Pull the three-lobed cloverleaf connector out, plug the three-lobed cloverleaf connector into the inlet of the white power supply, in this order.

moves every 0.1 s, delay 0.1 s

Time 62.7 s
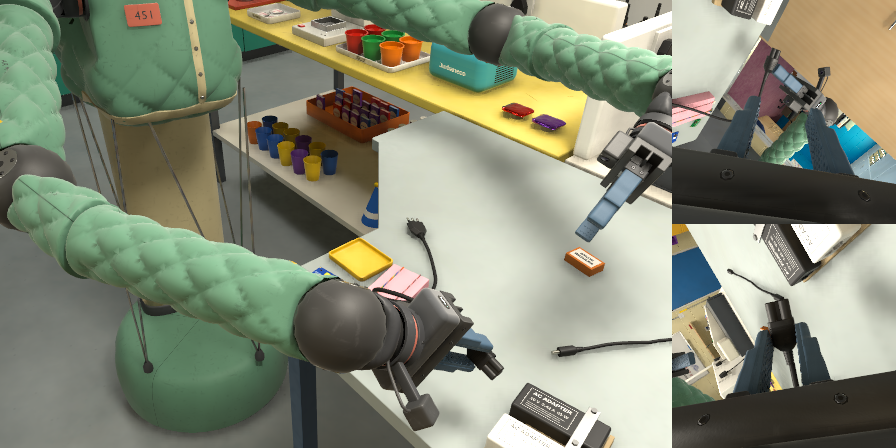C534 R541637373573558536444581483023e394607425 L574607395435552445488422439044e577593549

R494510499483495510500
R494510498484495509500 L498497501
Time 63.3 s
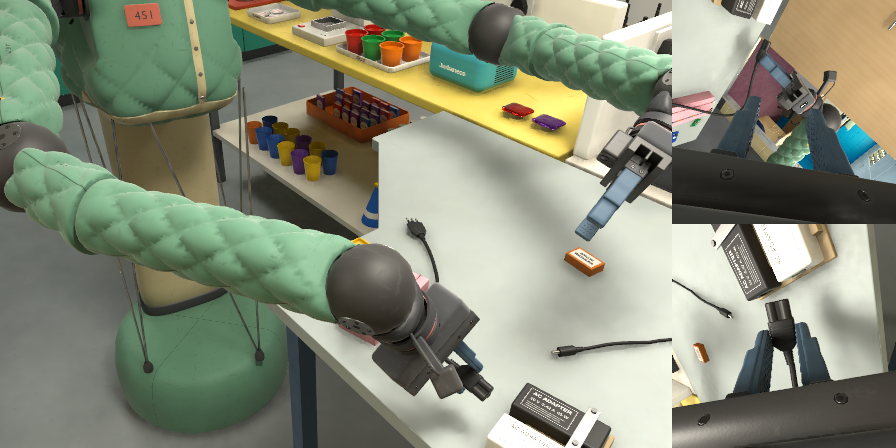C534 R539645372555582519433556450023e396597424 L574607396435552445488421439044e577593549

R496509498483495509500
R497509499484494509500
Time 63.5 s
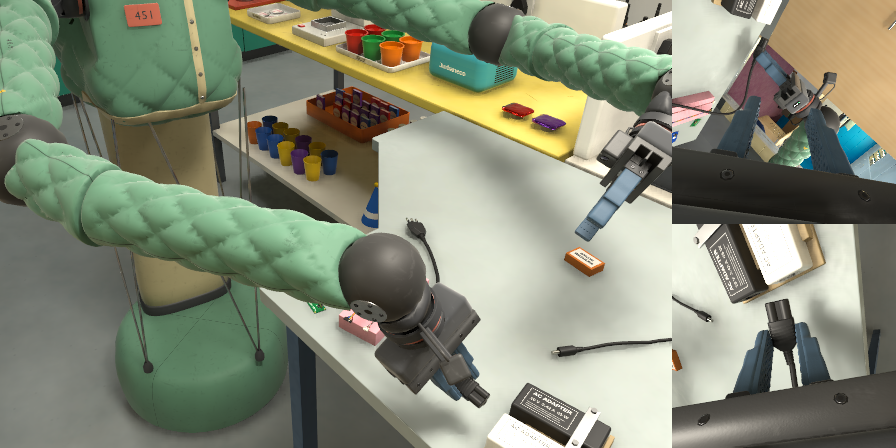C534 R538647371548587510432544442023e397595423 L574607396435552445488421439044e577593549

R497511499484494510500
R499511499484495510500
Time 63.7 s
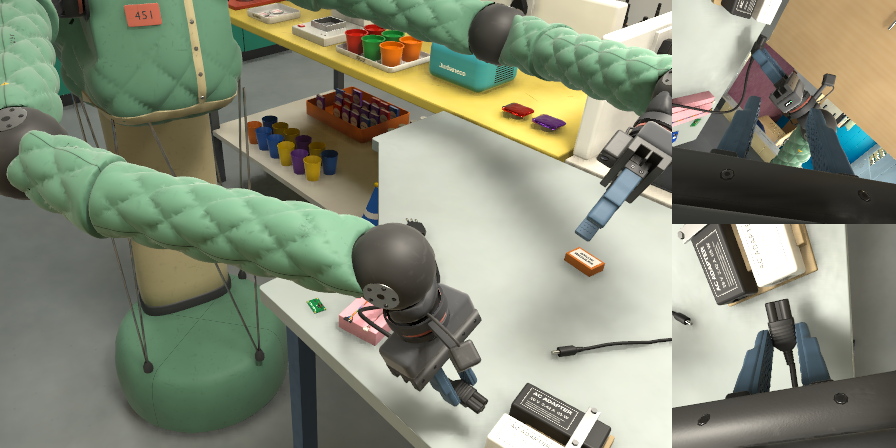C534 R537650371542591502432532434023e398592423 L574607396435552445488421439044e577593549

R500510500484495509500
R500508500486495508500
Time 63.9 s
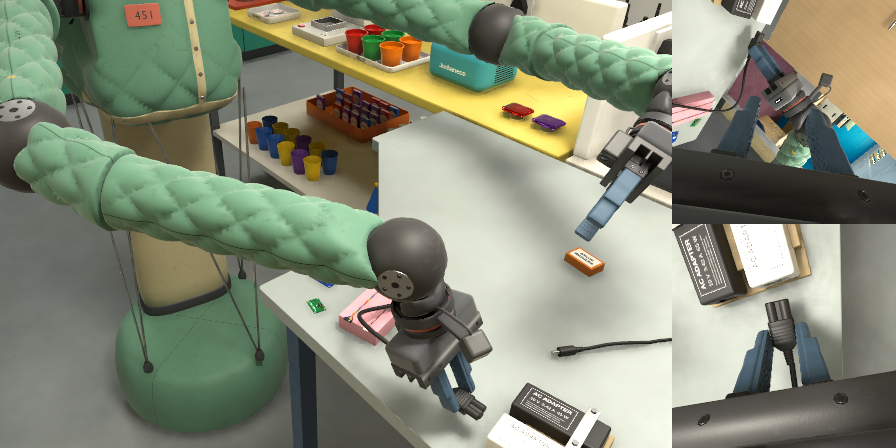C534 R537653371535594492433519429023e400590424 L574607396435552445488421439044e577593549

R499505499489496506500
R500503499493498504500
